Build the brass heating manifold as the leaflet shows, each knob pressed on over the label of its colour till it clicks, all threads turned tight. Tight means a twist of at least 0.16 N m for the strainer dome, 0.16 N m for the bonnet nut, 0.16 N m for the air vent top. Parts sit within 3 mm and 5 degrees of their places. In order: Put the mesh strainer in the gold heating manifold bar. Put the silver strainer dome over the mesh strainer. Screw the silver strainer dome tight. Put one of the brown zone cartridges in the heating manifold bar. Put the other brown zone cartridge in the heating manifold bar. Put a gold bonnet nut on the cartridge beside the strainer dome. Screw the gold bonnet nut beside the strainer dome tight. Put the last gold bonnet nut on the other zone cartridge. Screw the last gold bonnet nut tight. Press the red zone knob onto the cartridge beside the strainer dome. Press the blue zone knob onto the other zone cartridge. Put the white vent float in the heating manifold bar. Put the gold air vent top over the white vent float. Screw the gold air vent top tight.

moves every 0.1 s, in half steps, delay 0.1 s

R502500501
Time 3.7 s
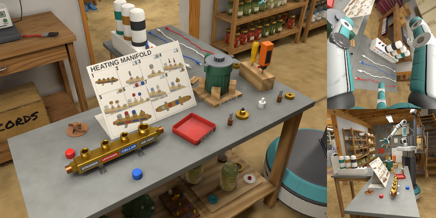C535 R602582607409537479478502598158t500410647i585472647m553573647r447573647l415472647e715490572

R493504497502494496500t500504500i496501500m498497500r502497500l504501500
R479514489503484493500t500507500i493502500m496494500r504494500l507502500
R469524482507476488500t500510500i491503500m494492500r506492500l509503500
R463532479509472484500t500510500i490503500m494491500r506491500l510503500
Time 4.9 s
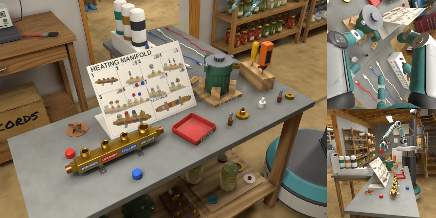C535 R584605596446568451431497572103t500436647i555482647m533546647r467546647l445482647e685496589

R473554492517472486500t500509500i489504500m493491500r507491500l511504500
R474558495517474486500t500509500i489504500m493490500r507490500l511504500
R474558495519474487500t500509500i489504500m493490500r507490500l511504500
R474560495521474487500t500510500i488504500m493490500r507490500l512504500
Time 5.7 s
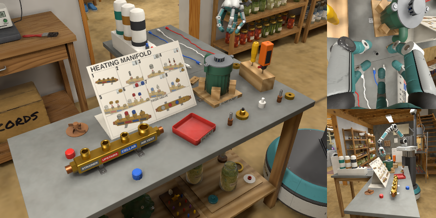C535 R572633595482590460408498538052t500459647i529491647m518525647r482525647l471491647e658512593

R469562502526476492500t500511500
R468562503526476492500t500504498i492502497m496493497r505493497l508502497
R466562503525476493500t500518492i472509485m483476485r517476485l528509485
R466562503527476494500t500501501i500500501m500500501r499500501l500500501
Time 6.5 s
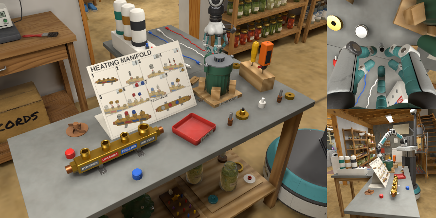C535 R557660596500600494400500502036t500472646i523493645m514520645r486520645l477493645e637536586

R480524500513490501500m502503501
R493508501506496501500
R502500501
hold
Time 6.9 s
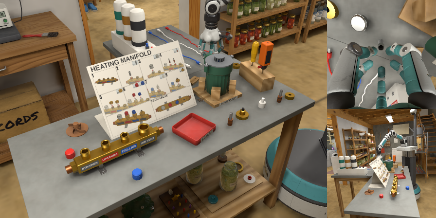C535 R554664596500600500400500497040t500472646i527492647m516523646r484522647l473492647e635539585

hold
hold
hold
R504496502
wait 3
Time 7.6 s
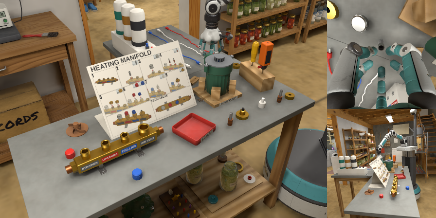C535 R554664596500600500400500497040t500472646i527492647m516523646r484522647l473492647e635539585

R506520501
R509544500
R509552500
R506544501
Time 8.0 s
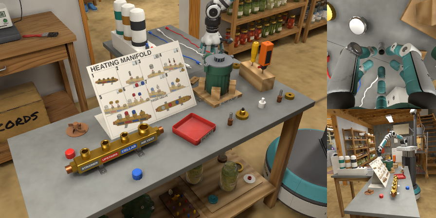C535 R555671596500600500400500497040t500472646i527492647m516523646r484522647l473492647e633543585

R504538500
R504534502
R502520501
R502504501
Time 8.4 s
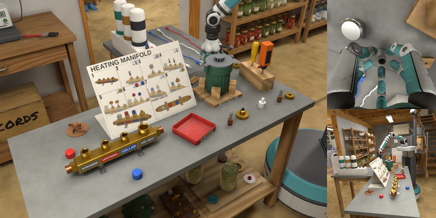C535 R556679596500600500400500497040t500472646i527492647m516523646r484522647l473492647e631548585

hold
Rt500501500i498500500m500499500r501499500l502500500
Rt500505500i495501500m498496500r503496500l505501500
hold
Rt500505500i495502500m497497500r503496500l505502500
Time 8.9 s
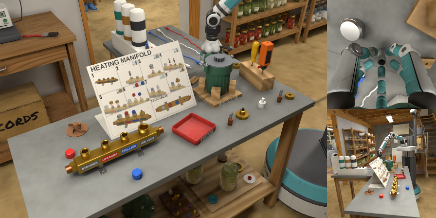C535 R556678596500600500400500497033t500476646i523492647m515520646r486520647l477492647e631548585

Rt500505500i495502500m497497500r503496500l505502500
Rt500505500i495502500m497497500r503496500l505502500
Rt500505500i495502500m497496500r503496500l505502500
Rt500505500i495502500m497496500r503495500l505502500
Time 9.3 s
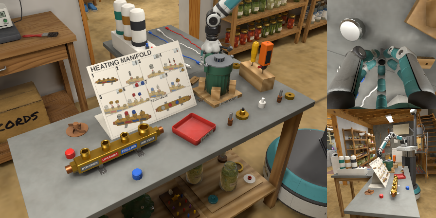C535 R556678596500600500400500497023t500482647i518494647m512517647r489516647l482494647e631548585

Rt500505500i495502500m497496500r503495500l505502500
Rt500505500i494502500m497496500r503495500l506502500
Rt500499500i499500499m497496500r501499499l501500499
Rt500506497i491503495m496494496r506492495l509502495
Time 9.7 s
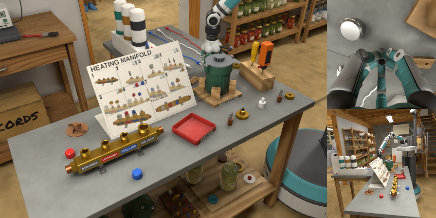C535 R556678596500600500400500497018t500484648i516495648m510514648r490514648l485495648e631548585

Rt500511493i483505489m491487490r511485489l516505489
Rt500517490i478507485m488483486r514481485l522507485
Rl521507486
Rt500515491m489484488r513482486l520507487
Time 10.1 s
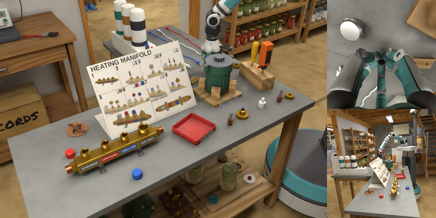C535 R556678596500600500400500497014t500485646i515496646m509513646r491512647l486495646e631548585

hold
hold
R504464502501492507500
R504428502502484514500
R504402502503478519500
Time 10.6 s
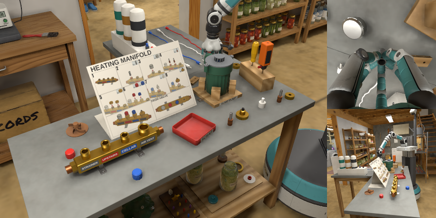C535 R556671596495600501401495491014t500486646i514496646m509513646r491512647l486496646e634540585

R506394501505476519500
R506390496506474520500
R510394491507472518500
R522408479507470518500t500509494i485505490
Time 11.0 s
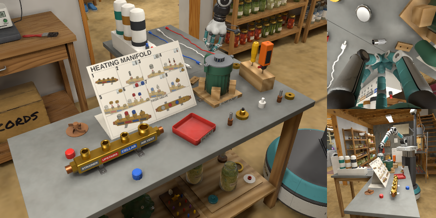C535 R557648595480598503406482471003t500491644i509497643m506508643r495508644l492497643e647521583

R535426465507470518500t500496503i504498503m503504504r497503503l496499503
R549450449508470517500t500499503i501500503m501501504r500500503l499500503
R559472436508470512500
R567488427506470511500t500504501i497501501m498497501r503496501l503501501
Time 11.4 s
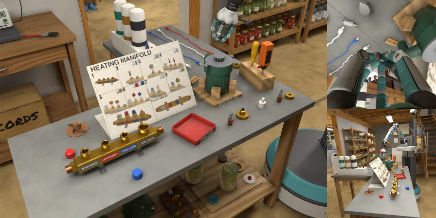C535 R566637584467595503418473450009t500488647i512496647m508511647r493510647l489496647e660508577

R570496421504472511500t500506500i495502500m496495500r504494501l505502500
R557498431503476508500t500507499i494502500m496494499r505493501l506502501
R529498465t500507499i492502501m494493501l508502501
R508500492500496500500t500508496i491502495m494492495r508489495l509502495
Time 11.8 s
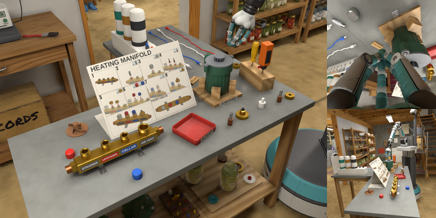C535 R576636571461592500429470436006t500490649i511497650m507509650r494509652l490497651e668502572

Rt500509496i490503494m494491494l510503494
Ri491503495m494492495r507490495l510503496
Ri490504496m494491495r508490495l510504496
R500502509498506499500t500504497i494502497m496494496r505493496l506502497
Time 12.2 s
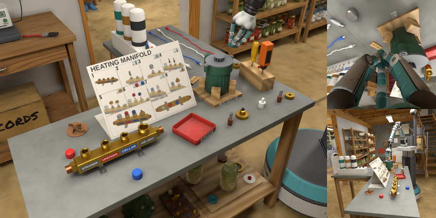C535 R576637571462592499429470436004t500491649i510497650m507509650r495509652l491498651e668502572

R497508521497514497500t500491498i507498498m504505497r497504499l492498498
R493512532494522493500t500477499i521494497m512516497r488517498l479493497
R490516537492528492500t500474499i524493497m514519497r484522497l475493496
R490518542490532493500t500482499i519494499r488517496l480494498
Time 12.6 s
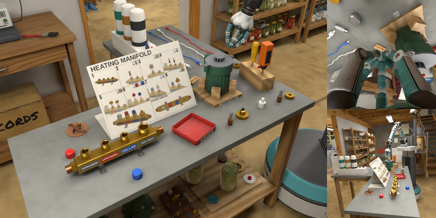C535 R574640576466594501419471449034t500472648i523493647m515519647r488519650l477493648e664505574

R490518542492532494500
R492518542492532494500r497503498
R492518542492532494500m501502500
R490518543493532495500m500501500r498501500l500499500
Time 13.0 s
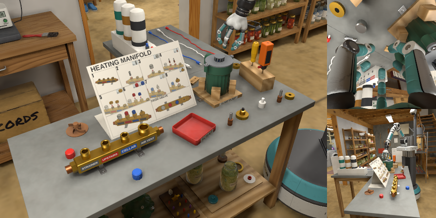C535 R572644585471596502408473472054t500465647i533490647m521528647r481528647l466490647e659509578

R490520542493532497500
R490520543492534499500
R490518543492534499500
R491518544493532497500
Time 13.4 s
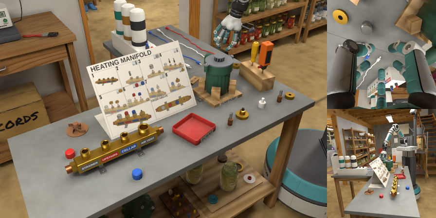C535 R570649594474596504403474497055t500465647i534490647m521528647r479528647l466489647e654513582

R490518542493532497500
R490520542493532495500
R490518542492532492500
R490518542493532490500
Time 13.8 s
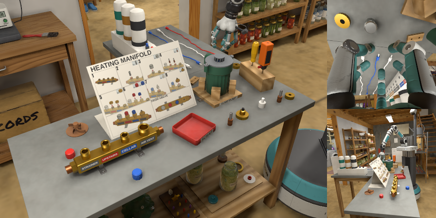C535 R567653603479598504405479522055t500465647i534490647m521528647r479528647l466489647e650518587

R490518542494532489500
R489520539493532486500
R490520537493532486500
R493524532494532489500
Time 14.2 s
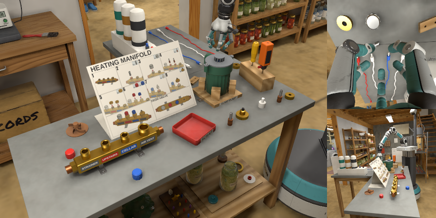C535 R565658612490599503411490545055t500465647i534490647m521528647r479528647l466489647e644526591

R494528528496534489500
R496534520496534489500
R497540512497534492500
R500540504498532495500
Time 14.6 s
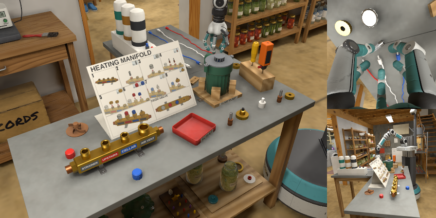C535 R564666616498600501425498567055t500465647i534490647m521528647r479528647l466489647e639535595

R501534503499526497500
R502520501498516499500
R502508501
hold
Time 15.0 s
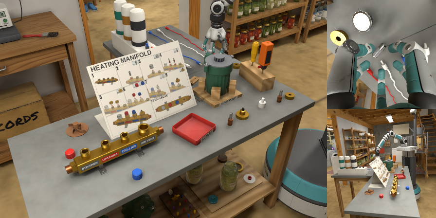C535 R564671616500600500435500576055t500465647i534490647m521528647r479528647l466489647e637540595

hold
R502502501t500501500i498500500l501500500
R500526500i497500499m499499499r501499499l502501499
R501552498501502498500t500505499i493502498m496495498r504495498l507502498
R503556499t500502500i499500500m499499500r501499500l502500500
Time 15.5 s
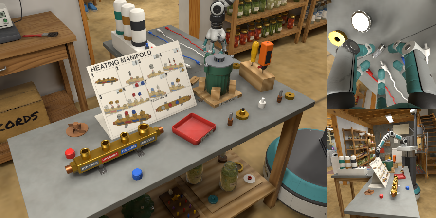C535 R564675616500600500435500576053t500466647i532490647m520528646r480528646l468490646e635544596

R502544501t500502499i497501499m499498499r501498499l503501499
R502534501t500499500i502499501m500501501r499501501l498500501
R502530501m500500501
R502518501
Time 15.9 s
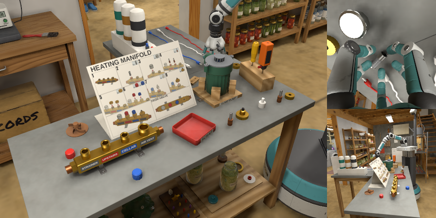C535 R564685616501600500435500576049t500468646i530490646m519526646r481526646l470490646e633551596

Ri501500500
R502498501
Rt500501500i498501500m499498500r501499500l502500500
Rt500504500i495502500m497496500r503496500l505501500
Rm497496500
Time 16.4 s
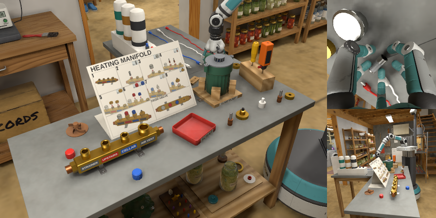C535 R564687616501600500435500576049t500468646i530490647m519526647r481526646l470490647e633551596

Rt500504500i495502500m497496500r503496500l505502500
Rt500504500i495501500m497496500r503496500l505502500
Rt500504501i495501500m497496500r499500500l500501500
Rt500504501i495501500m497495500r499500500l499500500
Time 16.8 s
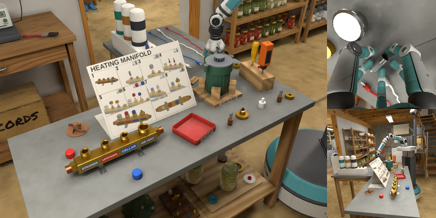C535 R564686616501600500435500576038t500473646i524492647m515521647r484523647l475491647e633551596

Rt500505501i495502500m497495500
Rt500506500i495502500m497495500
Rt500506500i495502500m496495500
Rt500507500i494502500m496495500
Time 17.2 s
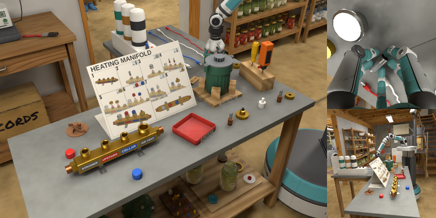C535 R564686616501600500435500576031t500479647i519494647m512516647r483524647l473491647e633551596

Rt500506500i494502500m496495500
Rt500502499i496501499m499499499
Rt500505497i494502496m496493495r504494497l508503497
Rt500509495i489503493m493488492r507489495l513505494
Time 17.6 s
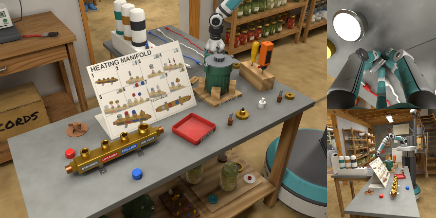C535 R564686616500600500435500576026t500483648i515495648m509514648r483524647l473491647e633551596

Rt500512493i486504491m491485490r509486493l517506492
Rr506489495l512507494
Rm493484490r503491496l508508495
Rm495483491r501492497l505509497
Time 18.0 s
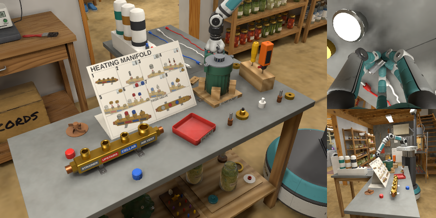C535 R564687616501600500435500576020t500485646i513497645m507514646r489520645l481490644e633551596

Rm496483491r501491497l505510497
hold
R503492499m496482490l505511496
R503464499499500502500
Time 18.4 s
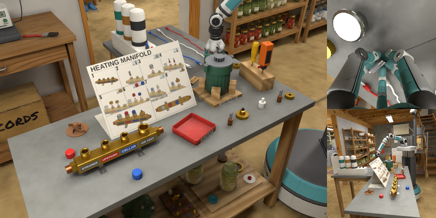C535 R564686616501600500435500576020t500485646i513497645m507514646r489520645l480490645e633551596

R501436498498500504500i488502493m497481490r500490496l505511496
R495434496492504514500
R493452490484510526500m498481490l504512496
R491470490480512531500
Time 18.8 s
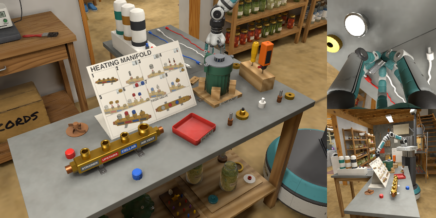C535 R563675615493600496437499578020t500484646i513496645m508513646r489520645l480490645e638540597

R490482489478512530500
R489488491478510530500t501510494m498481490r498490496l504513496
R491492492479510528500
R491494490477510527500
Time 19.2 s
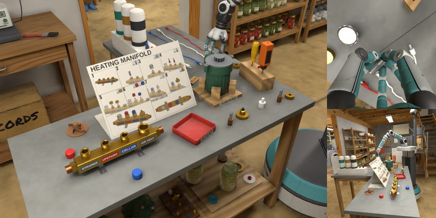C535 R559672612470594483444498583020t500484646i513496645m508513646r489520645l480491645e641535600

R491496490475510526500
R490496489475510526500t501511494r497489497
R490498489473510527500
R488496488473508527500
